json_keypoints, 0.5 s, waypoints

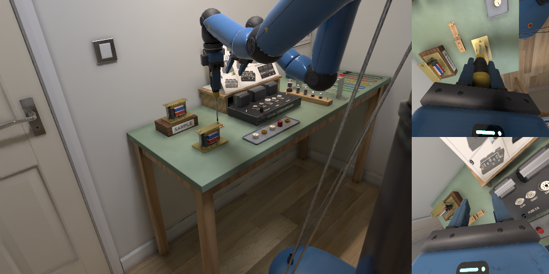R 449 -476 236, 45 -32 -83, -84 -45 -28, 50. L 475 -250 241, 0 0 -100, -48 88 0, 30. Base. Camera 211 691 538, 28 -84 -47, -96 -28 -7
{"right": {"points": [394.4, -437.4, 335.4, 478.4, -460.0, 245.5, 419.0, -491.9, 225.5]}, "left": {"points": [474.5, -250.0, 361.1, 462.5, -227.9, 241.1, 486.6, -271.7, 241.1]}, "base": [0.0, 0.0, 0.000]}

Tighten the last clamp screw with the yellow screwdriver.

{"right": {"points": [394.5, -437.5, 335.6, 478.4, -460.1, 245.7, 419.1, -492.0, 225.8]}, "left": {"points": [473.1, -250.0, 355.3, 464.1, -245.0, 235.3, 481.8, -254.4, 235.3]}, "base": [0.1, 0.2, 0.000]}
